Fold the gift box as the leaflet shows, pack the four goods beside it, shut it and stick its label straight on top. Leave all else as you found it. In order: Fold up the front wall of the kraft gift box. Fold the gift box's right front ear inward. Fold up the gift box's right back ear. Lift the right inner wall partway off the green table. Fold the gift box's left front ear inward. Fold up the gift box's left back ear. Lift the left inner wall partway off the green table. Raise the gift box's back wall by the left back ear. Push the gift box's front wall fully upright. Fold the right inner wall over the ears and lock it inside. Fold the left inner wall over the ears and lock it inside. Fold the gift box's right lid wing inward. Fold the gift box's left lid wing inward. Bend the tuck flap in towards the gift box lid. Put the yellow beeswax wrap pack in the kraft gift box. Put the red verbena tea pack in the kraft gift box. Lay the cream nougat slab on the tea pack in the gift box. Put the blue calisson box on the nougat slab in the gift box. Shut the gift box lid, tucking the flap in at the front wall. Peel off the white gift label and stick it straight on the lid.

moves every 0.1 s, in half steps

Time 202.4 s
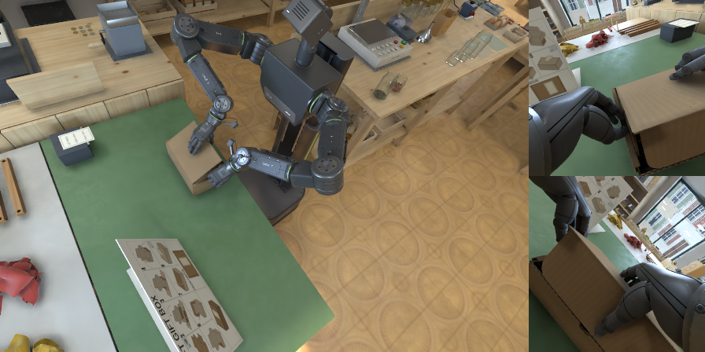C557 R475731421493599492434489426080t513496605i517598600m502598602r489592600l477579590e451654492 L489736391480590538574488566011t513473604i518450605m503448606r489448602l477446592e575663355

R523546524522498482500t500503501i501485505m502486503r500495502e500506492
R518552520t500499500i501483506r501502500
R516552518t500491498i501487507m502490505r501494504l500507496
Ri501484508m502484507r501491505l501506496 Li499481503
R498500496500500500500i501478510m503479508r501487506 L498502498500500500500
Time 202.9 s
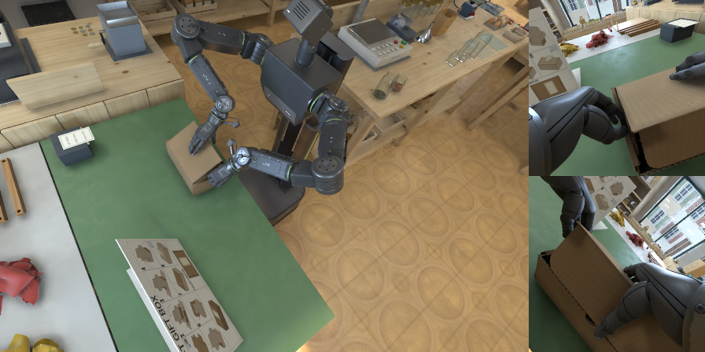C557 R477732423492599493434489426080t513491604i517607595m501608598r489603596l477587586e451653492 L490736391480590538574488566012t513473604i518448605m503448606r489448602l477446592e575664355

Ri501473512m503473509r501482508l500504498
R496500494i502471512m503471509r501482507
Ri501472510m503474506r501485505l499502499
Ri501474508m503476504r501488503 Li500484502
Ri501477506m502480502 Li500487501
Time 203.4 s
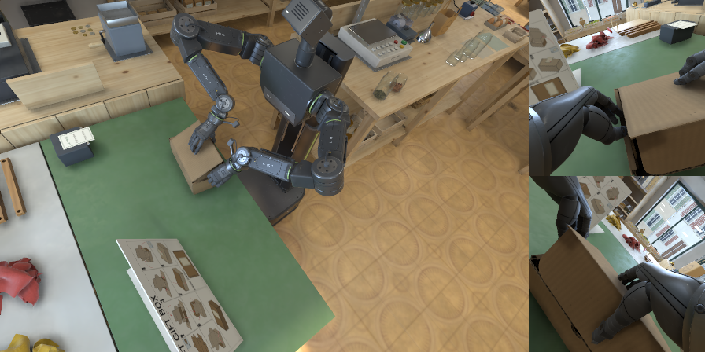C557 R476730421490599490434486426080t514487603i517588604m503589606r490584604l477588585e451653492 L489735391480590538574489566016t513473604i517440608m503448606r489448602l477446592e576663355

Li500491500
Rt498503501r500499500 Li501494500
Rr500501500 Li501496500
Rt498505502i501483504m502486501r500503499 Li501497500
Rt498505502i501484504m503487501r500504499 Li500499500
Rt497506502r500505498 Li500501500
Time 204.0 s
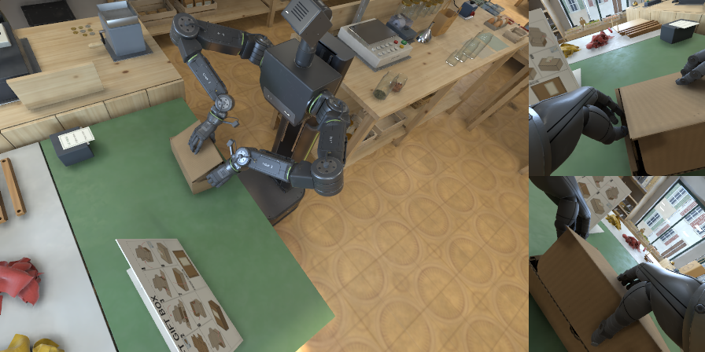C557 R476730421491599490433486427080t514487602i518587605m503587606r490585603l477588585e451653492 L489735391480590538574489566015t513473604i518441607m503448606r489448602l477446592e576663355

Rr500505499 Li500502500
Rt497507502i501485504m503488501r500504499 L502504502502504498500i500503500
Rm503488500 L502504502502508498500i500504499
Rt497508502m503489500 L502504504502518496500i500506499
Ri501485503 L504504504500528496500i500507499
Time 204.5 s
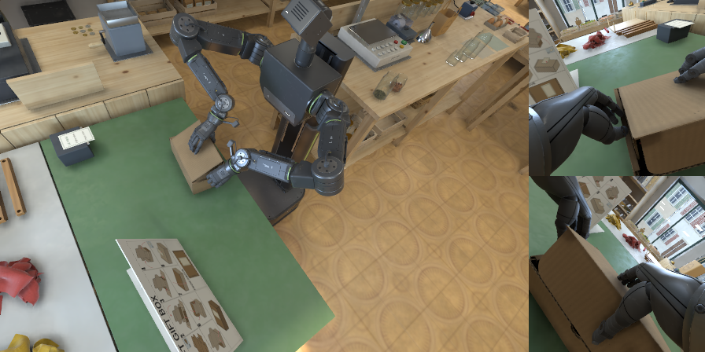C557 R476730421491599490433487427080t513488603i518588604m503588605r490590602l477588585e451653492 L489735390483590539577488562014t513473604i518443606m503448606r489448602l477446592e576663355

Rm503489501 L504502504500536496500i499507499
Rt497507502 L504502504502540496500i499507499e494484504
Rt497507502i501484504m503489501 L502504504502536496500i499506499
L500508502502528498500e492500502
R504516504508500494500i501484504 L502514502500518498500
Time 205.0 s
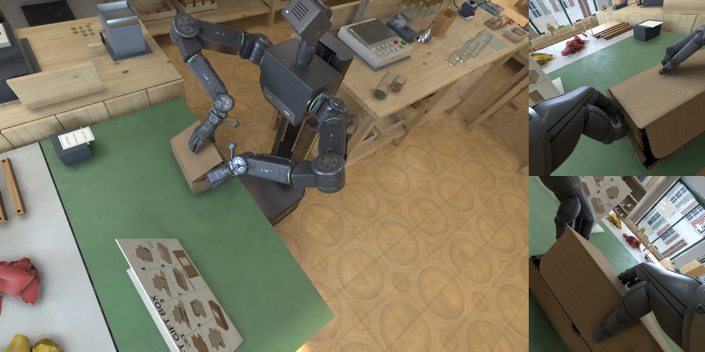C557 R476730421491599490433487427080t513489603i518589604m503589605r490590602l477588585e451653492 L489736391494590542589486543011t513473604i517451605m503448606r489448602l477446592e576660356

R504516500508506494500 L502522502
R506514496510516492500t497507502 L504526502
R506512490512528490500t497507502m502489502e515494454 Li500498500
R506510486514536490500i500484504e525482439 Li500496500
R506510484514540488500t500506502e533468435 Li500495501
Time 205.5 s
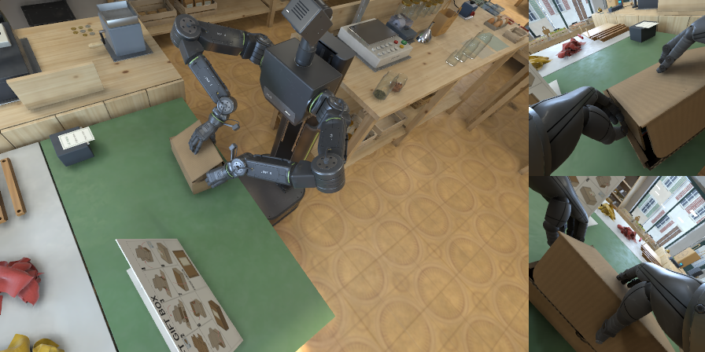C557 R476729420493600494423491437080t509491603i519587605m505588605r490590602l477588585e453651487 L489736391494590542590487541009t513473604i518453603m503448606r489448602l477446592e575661355

R502514486512534490500t502506502e533470441 Li500494502
R496520488510524494500t503505502i499487503m500491502e527478453 Li500493503
R492524490506514496500i499489502m500492501e517490468 Li499493504
R492524492506508496500t504504501i499490502m499493501 Lt500501501i499492504
Rt506505502i499493502m499495501 Li499491504
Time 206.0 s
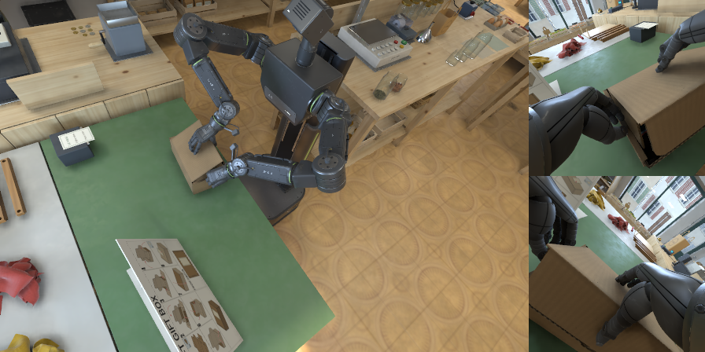C557 R476729418493600496415492448080t508489602i519583606m505585606r490590602l477588585e458646479 L490736391494590542590487541010t513473605i518452604m503448606r489448602l477446592e575661355

Rt507506502i499495501m499496501 Li499490503
Rt507507503i499496501m499498501 Li499490503
Ri499497501 Li499489503
Ri499498500m499499500 Li499488503
R494518500508502492500t505508502i499498500m499499500
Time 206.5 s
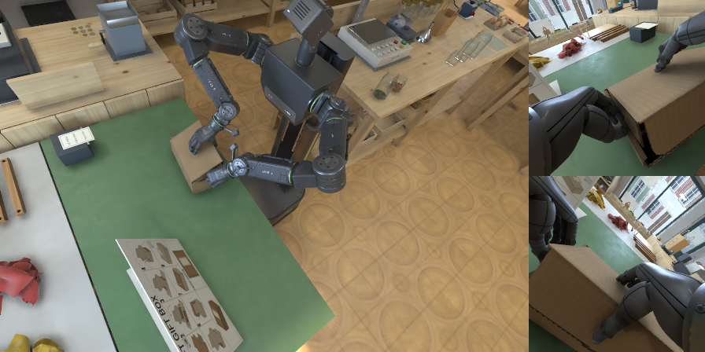C557 R476729418493600497415492448080t513489603i518585605m504587605r490590602l477588585e458645479 L490736391494590542590487541010t513473605i518452604m503448606r489448602l477446592e575661355

R494510498510502488500i499498500m499499500 Li499487504
R492502496512502486500i499498500 Li499487504
R492494496512502484500t503507502i499499500m499499501 Li499486504
Li499484503
R494504498504500496500t500506502i500501500m499500501 Li499483503
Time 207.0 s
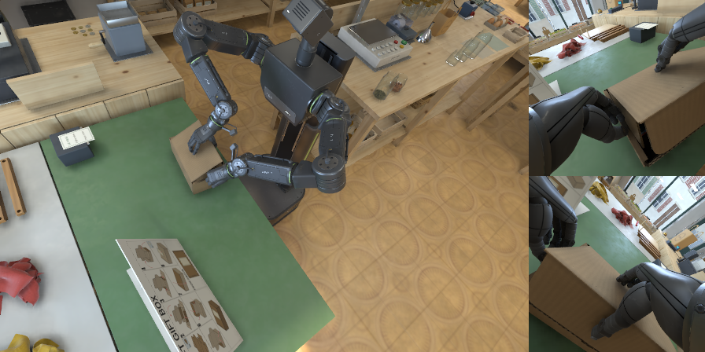C557 R476728417499600501414499448080t516491604i517585605m503587606r490590602l477588585e458645480 L490736391494590542590487541010t513473605i517453605m503448606r489448602l477446592e576661355

R496514500498500504500i500502499m499501500 Li499482503
R498520500496500508500t498505501 Li499481503
R498522500496500508500i500502499m500501500 Li499480503
Rt498505501i501503498m500501500
Rt498506501i501503498 Li499480503
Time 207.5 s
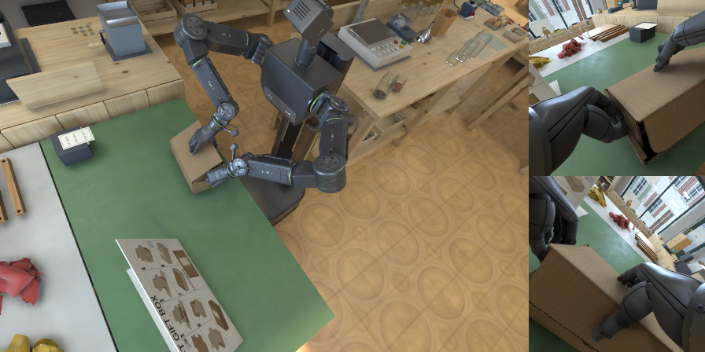C557 R476729417494600498415494448080t515490603i517587605m503589606r490590602l477588585e458646479 L490736391494590542590487541011t513473605i517451605m503448606r489448602l477446592e575661355

Rt498506501i501504498 Li499480503
Rt497507501i501503498 Li499479503
Ri501503498m501499500
Ri501503498 Li499478503
Rt497506501
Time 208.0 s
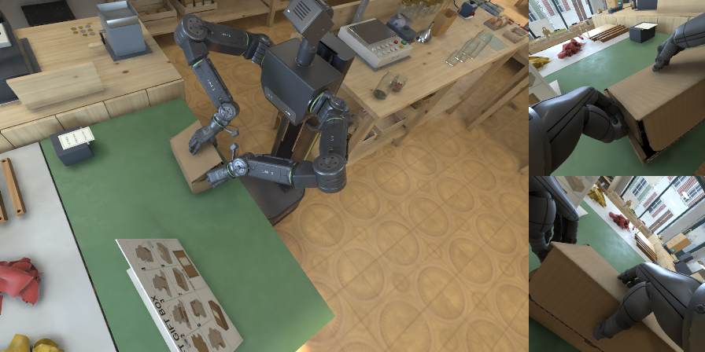C557 R476730418494600498415494448080t514492603i517591604m503591605r490590602l477588585e458646479 L490736391494590542591487541011t513473605i517451605m503448606r489448602l477446592e576661355

Rt497505501 Li499478503
Rt497503500m501497501 Li499477503
Lt500500499
R492502496t497503500i501502499 Li499476502
R490494496500502496500t496503500m501496502
R488486494 Li499475502
R488482494i501503498e502484512
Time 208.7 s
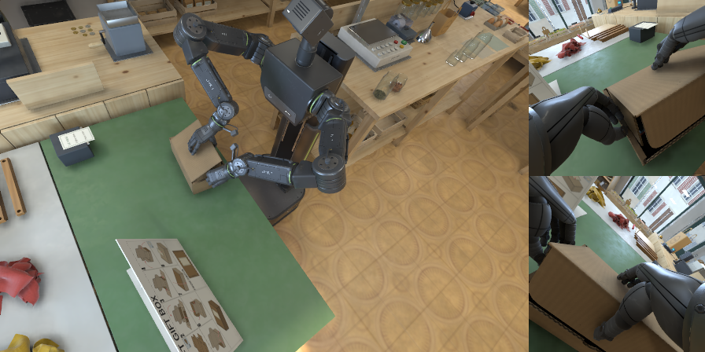C557 R476728417495600498414495449080t513491603i518590604m504589606r490590602l477588585e458646480 L490736391494590543591487540011t513473604i517451603m503448606r489448602l477446592e576661355

R490492494498502502500i500501499
R492504496494500506500i499500500 Li500474504
R492510498494500508500m500500499
Rt498503501i500501500m500502499
R494506498
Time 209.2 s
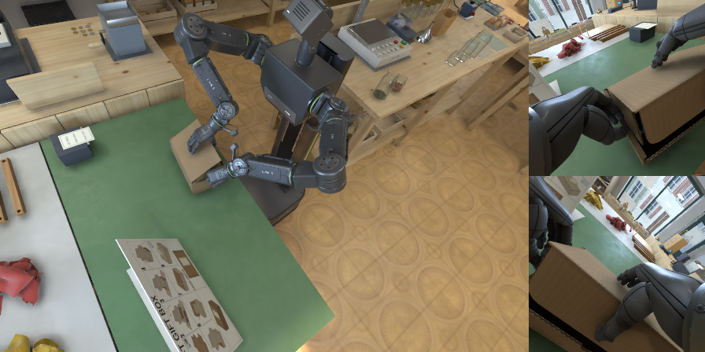C557 R475728417492600495414491449080t512491603i517588604m504588606r490590602l477588585e458645479 L490736391494590542591487540011t513473604i518450605m503448606r489448602l477446592e576661355

Rt499504501
hold
Rt500504500
hold
Li499473502
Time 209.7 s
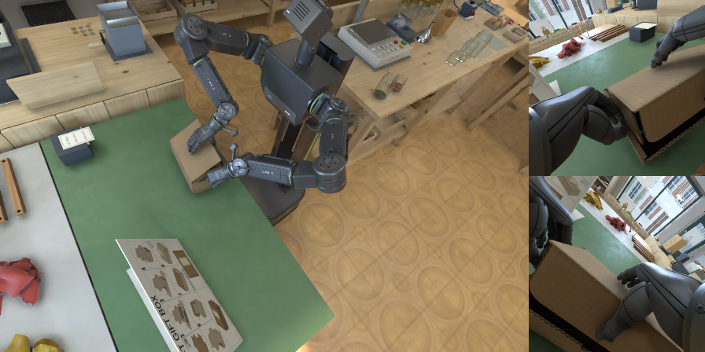C557 R475729417492600495414490449080t511492603i518589604m504590605r490590602l477588585e458645479 L490736391494590542591487540011t513473604i518450605m503448606r489448602l477446592e576661355

Rt501503501
R496504498
R496510498500500502500e508494488
R498516498498500504500t501503501e512494480
R500518498496500506500e517490474
R500520498496502508500e513498474
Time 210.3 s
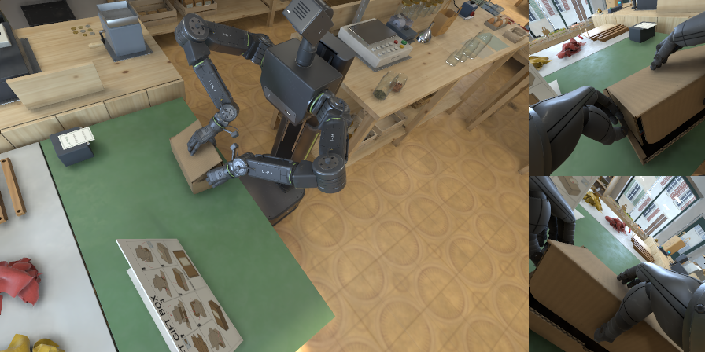C557 R475730417490599494415488449080t512491603i518589604m504590605r490590602l477588585e460644477 L490736391494590542591487540011t513473604i517450604m503448606r489448602l477446592e576661355

R502520500494502508500t502504501e511504476
R502518500496502508500m499500500 Li500474503
R500514500496500506500 Li500475503
hold
Rm500498500
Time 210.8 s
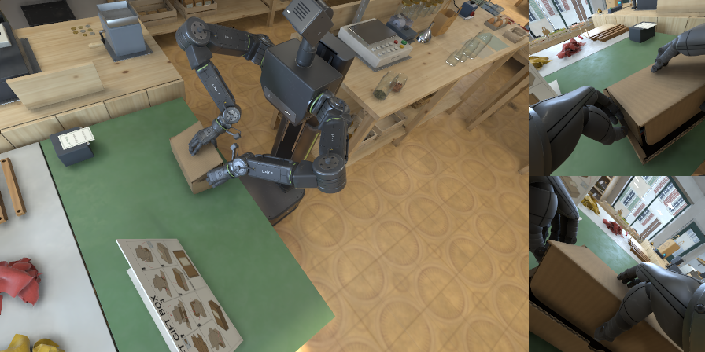C557 R476732417485598491415483450080t512491603i518590604m503591605r490590602l477588585e461645474 L490736391494590542591487540011t513473604i518450604m503448606r489448602l477446592e576661355

Rt503503501 Li499476503
Ri500498501
hold
hold
R506506504502500498500i499498501m499498501e506496492
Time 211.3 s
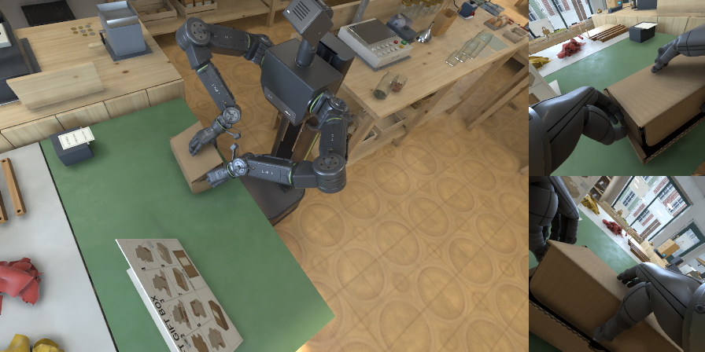C557 R476732417485598491415482450080t513491603i518590604m504591605r490590602l477588585e461645474 L490736391494590542591487540011t513473604i518450604m503448606r489448602l477446592e576661355

R516506510m499497501e512490488 Li499477504
R524508513504502496500t502503501e516486484
R530508517504502492500e518484484
R532508519508502488500 Li500475503
R534506519510500484500t499498500i500496502m500494502 Li500473502
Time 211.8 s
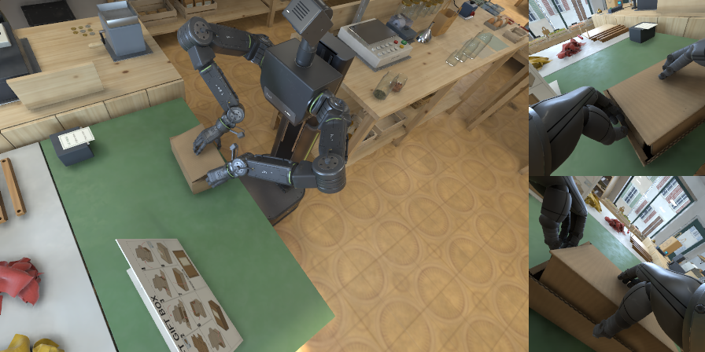C557 R481733420488599493414486450080t515493604i517591604m503593605r490590602l477588585e464642471 L490736391494590543591487540010t513473604i517452605m503448606r489448602l477446592e576660355

R532508519512500482500t498496500m501493502
R530510519512500480500 Li500472502
R526516517510500484500m501494501
R522520514508500488500i501500500 Li500472503
R516522510i501503499 Li499472503
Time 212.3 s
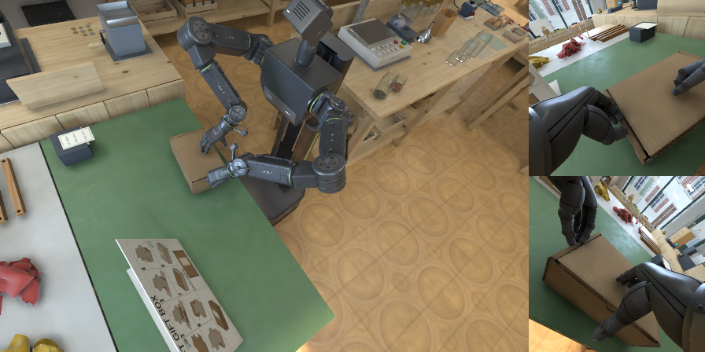C557 R487735424498600499414498450080t513490603i517585606m504589606r490590602l477588585e463643472 L490736391494590543591487540011t513473604i518451604m503448606r489448602l477446592e576661355

R508522504m500496500 Li499471502
R504518502i500504499
Rm500497500
R498502500
R496492500502500496500m500496501e502488508
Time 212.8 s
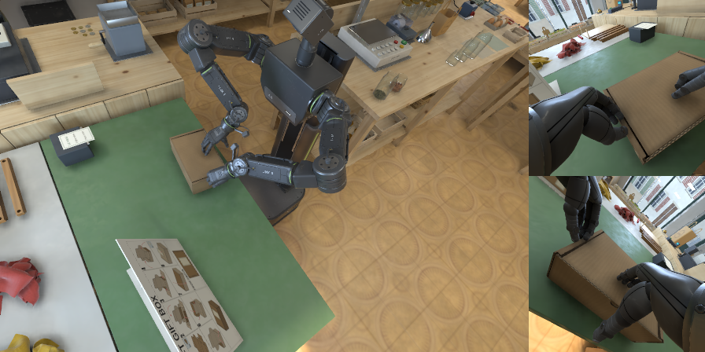C557 R488737424498600499414498449080t513490603i518589604m503590605r490590602l477588585e463644471 L490736391494590543591487540012t513473604i518449604m503448606r489448602l477446592e576661355

R496480498e502478514
R496468498m500497501e504470518
R498460498m500502500 Li499473503
R498458500m500504500
R498468500
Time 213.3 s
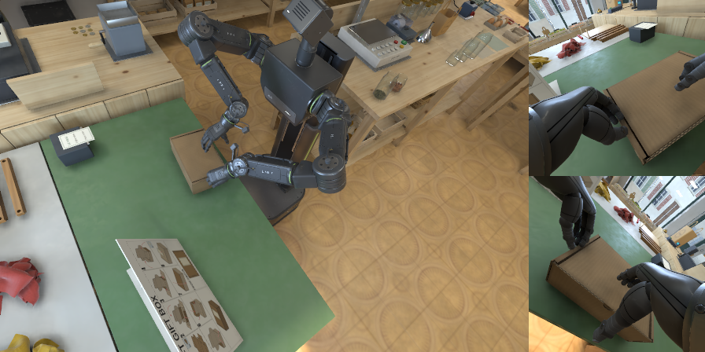C557 R488730424500600500414500450080t513490603i518589604m503589606r490590602l477588585e464639474 L490736391494590543591487540011t513473604i518450604m503448606r489448602l477446592e576661355

Li499474503
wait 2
Li500474503
hold
Li500475503
hold
R496502498
R496504496
